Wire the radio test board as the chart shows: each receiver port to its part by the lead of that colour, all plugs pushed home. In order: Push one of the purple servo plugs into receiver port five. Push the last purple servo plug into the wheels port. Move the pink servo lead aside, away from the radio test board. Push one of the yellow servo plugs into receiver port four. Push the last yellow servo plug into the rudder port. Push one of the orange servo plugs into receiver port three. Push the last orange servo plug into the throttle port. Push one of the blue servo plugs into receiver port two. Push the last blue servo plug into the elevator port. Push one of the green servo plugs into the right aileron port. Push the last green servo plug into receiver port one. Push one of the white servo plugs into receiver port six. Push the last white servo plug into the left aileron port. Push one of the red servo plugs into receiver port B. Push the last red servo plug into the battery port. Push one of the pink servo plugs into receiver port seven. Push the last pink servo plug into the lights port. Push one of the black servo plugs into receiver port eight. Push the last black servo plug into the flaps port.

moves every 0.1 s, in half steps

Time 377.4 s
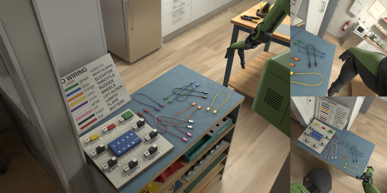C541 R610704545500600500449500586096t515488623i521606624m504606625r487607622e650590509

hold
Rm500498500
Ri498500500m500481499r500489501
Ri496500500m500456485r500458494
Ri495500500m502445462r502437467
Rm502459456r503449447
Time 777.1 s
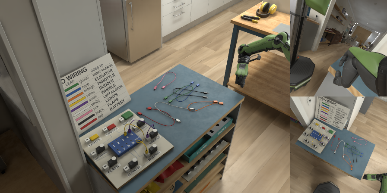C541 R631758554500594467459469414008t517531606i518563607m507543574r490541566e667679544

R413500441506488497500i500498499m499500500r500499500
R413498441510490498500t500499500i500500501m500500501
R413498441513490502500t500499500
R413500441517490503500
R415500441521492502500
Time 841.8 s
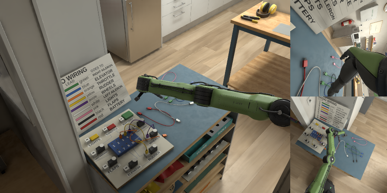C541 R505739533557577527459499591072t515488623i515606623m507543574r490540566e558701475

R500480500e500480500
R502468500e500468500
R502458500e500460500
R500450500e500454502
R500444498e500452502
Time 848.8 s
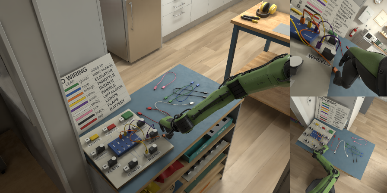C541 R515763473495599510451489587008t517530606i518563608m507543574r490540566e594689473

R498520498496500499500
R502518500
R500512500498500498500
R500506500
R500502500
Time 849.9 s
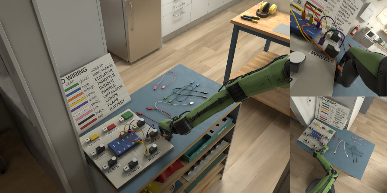C541 R515767473496600507451492587003t517534606i518560608m507543574r490540566e593691471

Rt501500499i501498498m500500499r500500499
Rt501501499i501496498m500500497r500500497
hold
Rt500503499i500496499m500500497r500500497
R500496500t500504499m500500497r500500497
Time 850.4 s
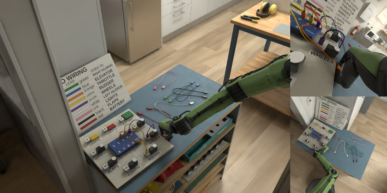C541 R515767473496600507451492587002t518534606i518558607m507543570r490540563e593691471

R500490500502500502500m500500497
R500482500i501496499m500500497r500500497
R500474500504500501500m500500497r500501497
R500468498505500503500
R500464498505500503500m500500497r500501498
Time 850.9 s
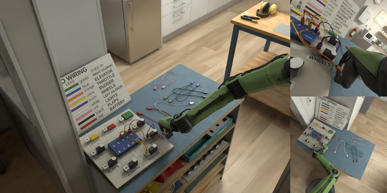C541 R515761473494599510451488586002t518534606i519558608m507543566r490541558e594689473

R502470500505500503500
R500484500
Rm500501499r500501499
hold
hold
R507474493502506502500
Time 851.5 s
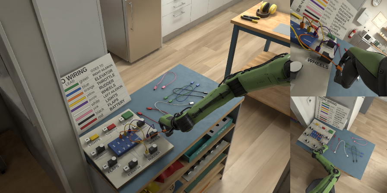C541 R514758473493599512451486586002t518534606i519558608m507544563r490542557e594687475

R515448483505512505500
R525448471502522508500
R535466461496532509500
R538484456491536508500
R536494456491536508500
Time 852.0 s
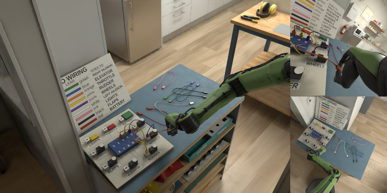C541 R521749466489599513471485595002t518534606i519558608m507544563r490542557e594688475

R534506457489536506500
R535516459489536506500
R530532464489534504500
R525544471489532504500
R516550479490522502500
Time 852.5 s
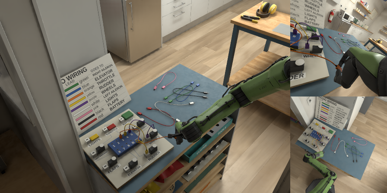C541 R528753457487599507500493600002t518534606i519558608m507544563r490542557e597696466

R510546488492512500500
R505528495
R502510498498500500500
hold
hold
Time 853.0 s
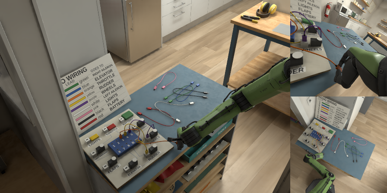C541 R530761454487599503508498600002t518534606i519558608m507544563r490542557e597698463

R502510500498502500500
R502518500
R500522500498502498500
R500518500498502498500
R500514498
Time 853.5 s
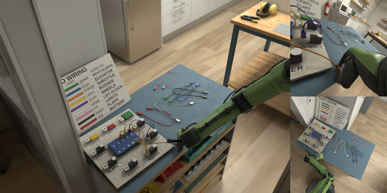C541 R530765454488599502509499600002t518534606i519558608m507544563r490542557e598699461

R500510498
R500506500
R502504500500500500500
hold
hold
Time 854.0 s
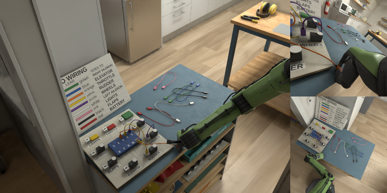C541 R530766454488599501509500600002t518534606i519558608m507544563r490542557e598699460

Rt501503499i500497498
Rt500501500i500499500
Rt500499500i500501500
Rt500498500i500502500
Rt500496500i500503500
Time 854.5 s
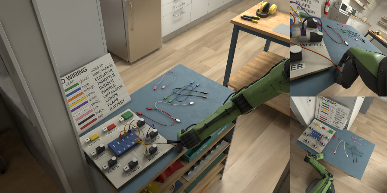C541 R530766454488599501509500600004t518533606i519559608m507544563r490542557e598699460

Rt500495500i500504500
Rt500497500i500505500m500499505r500499504
Ri499504499m500500506r500499505
R500498500m500500506r500499505
R500492500m499500506r500499505
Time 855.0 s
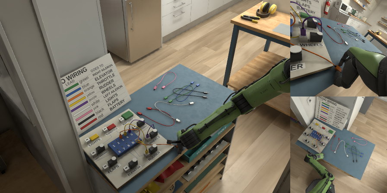C541 R530766454488599501509500600011t518529606i518565608m507544569r490541561e598699460

R500486500502500500500r500499504
R504476499502500502500m500500503r500499503
R508470498504500501500
R514462499504500501500i500499500m500500501r500500501
R516462499504500501500
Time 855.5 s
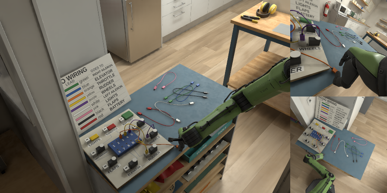C541 R532760454487599504509497600011t518529606i518566607m506544574r490540566e598698463

R512474500
R506490499
R502498500500500500500
hold
R500500500
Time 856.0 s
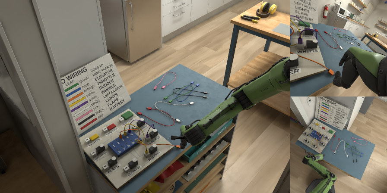C541 R534756454487599505509496599011t518529606i518565608m506543574r490540566e599697465

Rt500498504i499504506
Rt500487514i497516515
Rt500474518i497531517
Rt499466512i499534508
Rt500473504
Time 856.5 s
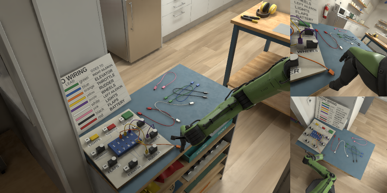C541 R534756454487599505509496599051t518504624i514596626m506543574r490540566e599697465

Rt498485499i501510498
Rt498494498
hold
hold
R500498502496494513500t499508501i500496501
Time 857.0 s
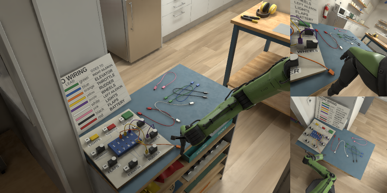C541 R533756454486599505509496600071t515489623i515606624m506543574r490540566e599697465

R503494504491486526500t500517502i500488502
R505490505488482531500t500517501i500489501
R505488505485480529500t500514500i500486500
R503488506483478528500t500512500i500488500
R501490504482476524500t500515500i500487500
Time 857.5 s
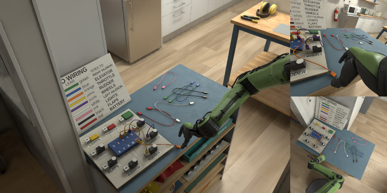C541 R533754455462592489491509599038t515512624i515586625m506543574r490540566e607689479

R501490504483472520500t500515500i500487500
R499488506483470516500t500511500i500488500
R499488506484466511500t500508500i500488500
R497488505487464507500t500507500i500488500
R496490503488464502500t500500499i500497500
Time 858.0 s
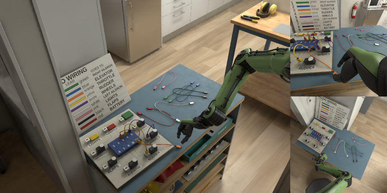C541 R533750455459584465462519591013t515528624i515567625m506543574r490540566e606670494

R494492503489464498500t501506498i501493498m500500498r500500498
R494494503491464496500t500499500i500499500m500500501r500500501
R492494502491462494500t500504500i500495499m500500499r500500499
R492496500492464489500t500505499i500494499m500500497r500500497
R491498498491464487500t500501501i500499501m500500501r500500501
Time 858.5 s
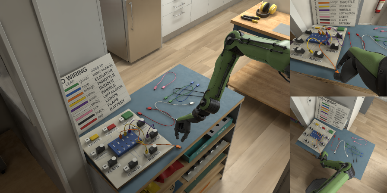C541 R531749455478582448437529572005t515532623i516561624m506543572r490540564e592650498

R489498498491466487500t500500501i500501500m500500501r500500501
R487498498489466486500t500504499i500497499m500501500r500500499
R489496498487466484500t500499500i500501500m500500501r500500501
R489492498487466484500i499502501m500500501r500500501
R492488500487468484500
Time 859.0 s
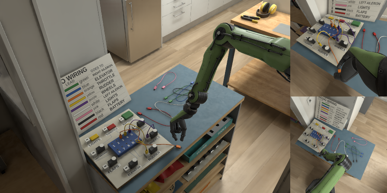C541 R530748454503578437424543549007t515531624i516563625m506543574r490540566e578638494

R492484502487468484500
R493478503485468485500
R495472505485468485500
R495466505484468489500
R494462503484466493500
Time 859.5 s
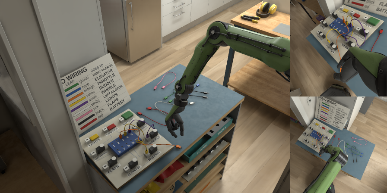C541 R529741455533566432420558517009t515530624i515564625m506543574r490540566e571633490

R494460503485464499500
R494462503488464502500
R494464501489464508500
R491466498492464512500
R491468496492466514500
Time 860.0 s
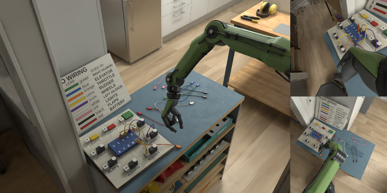C541 R528731456550563441417553486009t515530624i515564625m506543574r490540566e568632487

R493470497491468516500
R493472497491468518500
R493472497491466518500
R495470497493466518500
R495470497491468518500
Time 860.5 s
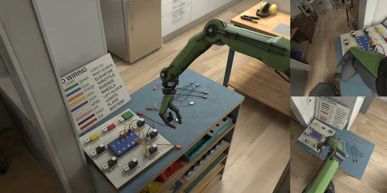C541 R526724456556567452418538457009t515530624i515564625m506543574r490540566e566630486

R493472495491468518500
R495472497493468518500
R495472497493466518500
R495470497493466518500
R495470497493466516500
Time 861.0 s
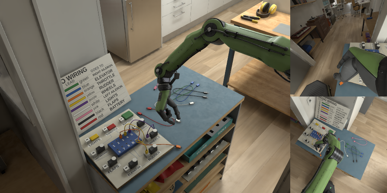C541 R525717455557574464430522433009t515530624i515564625m506543574r490540566e564628484

R497470496493466516500
R495470497493466516500
R495470497495466515500
R495470497494466513500
R497468496494464513500
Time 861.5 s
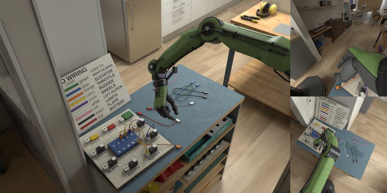C541 R523710455556580478451510413009t515530624i515564625m506543574r490540566e560625481

R495464495494464511500
R495464497496466509500
R497476496497478505500
hold
R502498500
